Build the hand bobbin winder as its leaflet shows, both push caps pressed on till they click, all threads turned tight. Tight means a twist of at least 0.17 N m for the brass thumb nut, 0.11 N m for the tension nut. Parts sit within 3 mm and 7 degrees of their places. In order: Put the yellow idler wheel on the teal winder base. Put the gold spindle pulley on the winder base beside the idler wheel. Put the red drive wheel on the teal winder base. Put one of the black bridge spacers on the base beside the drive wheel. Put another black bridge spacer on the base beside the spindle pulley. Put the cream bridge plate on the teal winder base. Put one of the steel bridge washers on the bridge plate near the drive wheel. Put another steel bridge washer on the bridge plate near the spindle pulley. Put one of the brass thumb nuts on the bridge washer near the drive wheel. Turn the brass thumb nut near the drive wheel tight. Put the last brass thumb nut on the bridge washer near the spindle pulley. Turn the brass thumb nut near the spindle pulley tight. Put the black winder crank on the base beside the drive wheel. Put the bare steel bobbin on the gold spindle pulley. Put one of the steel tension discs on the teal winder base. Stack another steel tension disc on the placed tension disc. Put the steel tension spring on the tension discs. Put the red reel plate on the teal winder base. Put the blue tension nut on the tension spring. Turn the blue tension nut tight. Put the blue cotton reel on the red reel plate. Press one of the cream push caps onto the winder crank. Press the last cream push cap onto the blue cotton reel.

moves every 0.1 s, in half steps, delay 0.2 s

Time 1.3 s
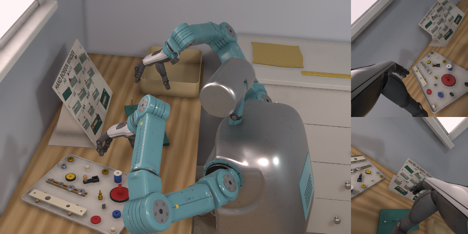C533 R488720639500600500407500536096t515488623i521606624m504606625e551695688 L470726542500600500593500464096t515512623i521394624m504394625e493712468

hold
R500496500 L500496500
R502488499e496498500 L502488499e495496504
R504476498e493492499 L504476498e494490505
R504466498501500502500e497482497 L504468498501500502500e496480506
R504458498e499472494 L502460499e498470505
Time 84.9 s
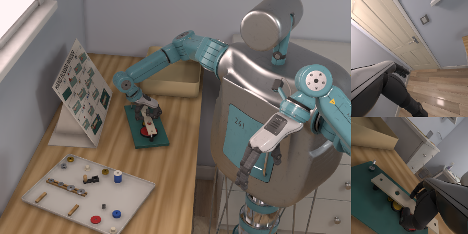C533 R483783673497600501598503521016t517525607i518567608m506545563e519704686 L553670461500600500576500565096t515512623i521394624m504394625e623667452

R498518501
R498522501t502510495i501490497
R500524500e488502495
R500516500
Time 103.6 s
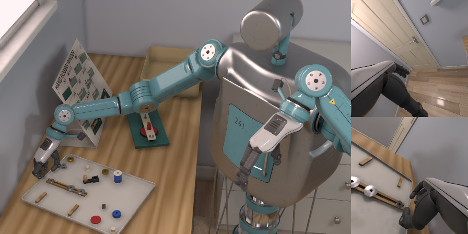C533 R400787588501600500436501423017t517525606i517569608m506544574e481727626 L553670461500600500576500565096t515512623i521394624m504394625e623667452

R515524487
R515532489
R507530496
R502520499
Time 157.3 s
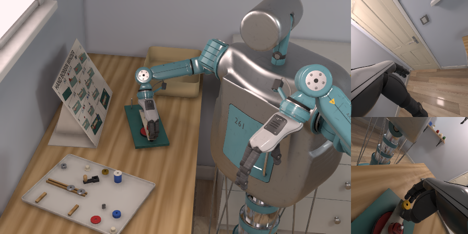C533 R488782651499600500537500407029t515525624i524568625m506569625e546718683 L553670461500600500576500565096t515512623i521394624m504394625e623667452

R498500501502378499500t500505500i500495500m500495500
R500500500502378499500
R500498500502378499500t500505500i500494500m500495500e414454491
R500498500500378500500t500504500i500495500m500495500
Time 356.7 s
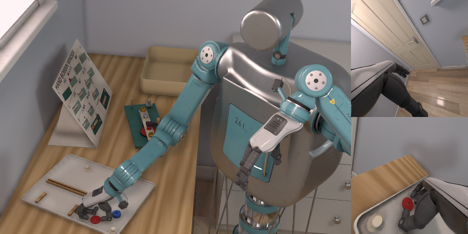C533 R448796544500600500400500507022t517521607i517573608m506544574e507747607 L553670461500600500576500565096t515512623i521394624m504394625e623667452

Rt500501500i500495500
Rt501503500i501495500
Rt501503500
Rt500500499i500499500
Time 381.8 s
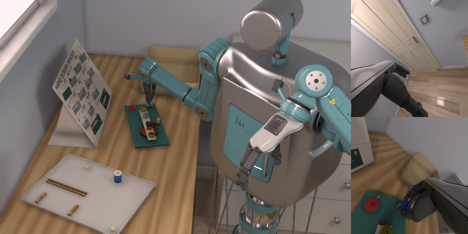C533 R483779711499600500540500592021t514527625i524563625m506563624e534748651 L553670461500600500576500565096t515512623i521394624m504394625e623667452

R499502498499432498500t501498500i500503500m500502500
R501502497499386498500t501498500i500503500m500502500e622498517
R501500497500376500500t500495500i500506500m500505500
R501500497498374501500t500497500
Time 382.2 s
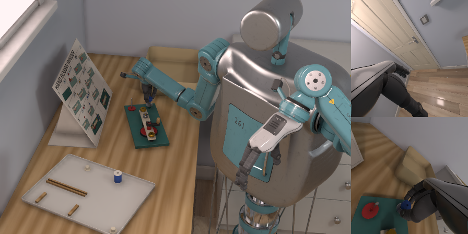C533 R483779711500600501526499597026t515525625i524566625m506565625e535748651 L553670461500600500576500565096t515512623i521394624m504394625e623667452

R500500500498376501500m500504501
R501500502498378501500m501502501
R501498502498380501500t501501500
R501498502498388501500
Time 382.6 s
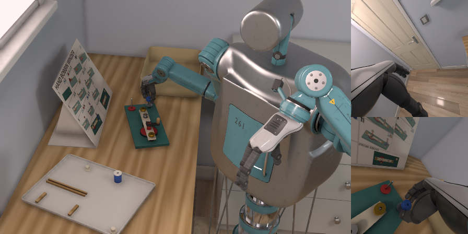C533 R483779711501600500433500574034t515522625i524571625m506570625e564737661 L553670461500600500576500565096t515512623i521394624m504394625e623667452

R501498502499398503500
R499498503499404503500e481448552
R499498503498406501500
R497498504498398501500
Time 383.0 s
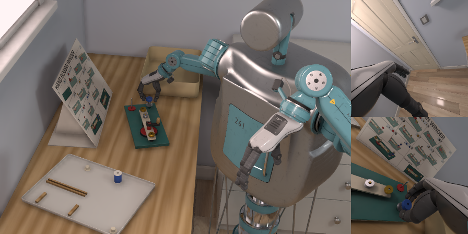C533 R483779711501600501400501507033t515523625i524571625m507571625e568721675 L553670461500600500576500565096t515512623i521394624m504394625e623667452

R498498501498390501500t500504500i500497500m500497500
R497498499498382501500t500506500i500495500m500495500
R497500499500378500500i500495500m500494500
R497500499500376500500t500505500i500495500m500494500
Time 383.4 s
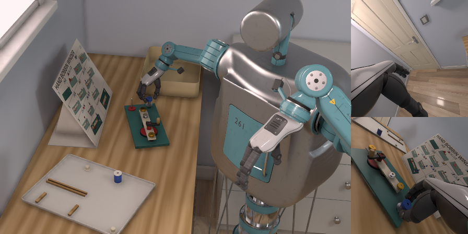C533 R483779711500600500418500443030t515524625i524570625m507569626e556718681 L553670461500600500576500565096t515512623i521394624m504394625e622667452

R498500501499394498500t499500500i500495500m500499500
R498498501501476497500t500505499i500498500m500498499
R500500500501566497500t500510497i499497499m500497498
R504500500501612497500t501516495i499496498m499494497
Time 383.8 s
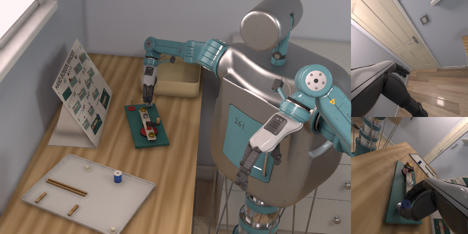C533 R482779711499600500475499403024t516526625i524565626m507565626e529711686 L552670461500600500576500565096t515512623i521394624m504394625e623667452

R503498501500622500500t502514496
R502498499500622500500t503514497i499493498m500493498
R501498497498618501500t503513497m500493498
R501498497499608503500e580526455
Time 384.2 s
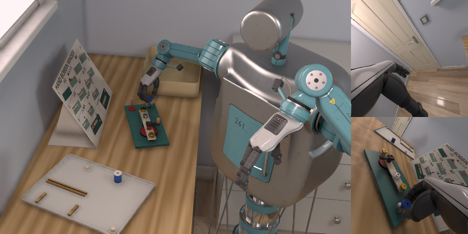C533 R483779711501600501417501444021t515529624i524566625m506565625e549717683 L553670461500600500576500565096t515512623i521394624m504394625e622667452

R501498497499598503500e556534453
R499498498501594502500
R499498498500594500500
R498498497501602502500
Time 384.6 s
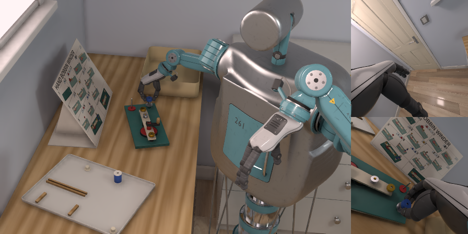C533 R483779711500600500401500516021t515530624i524566625m506565625e567722674 L553670461500600500576500565096t515512623i521394624m504394625e623667452

R497498499501614502500
R497498499501622502500
R497498499502624499500
R496498500502622499500
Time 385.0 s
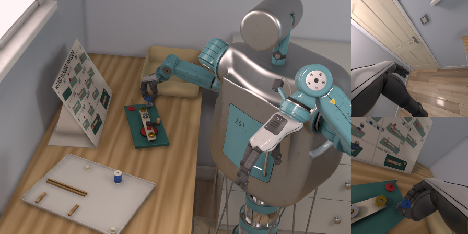C533 R483779711500600499448500586021t515529624i524566625m506564625e562739660 L553670461500600500576500565096t515512623i521394624m504394625e623667452

R497498502502622499500
R497498502502622499500
R498498501501620497500
R498496501501584497500
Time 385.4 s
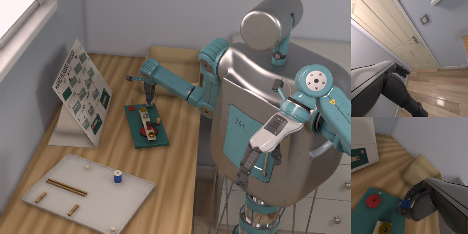C533 R483779711499600499522501597021t515529625i524565625m506564625e544747653 L553670461500600500576500565096t515512623i521394624m504394625e623667452

R498496501502538499500
hold
R498496501502502499500
Rt502510497i500496499m500496499
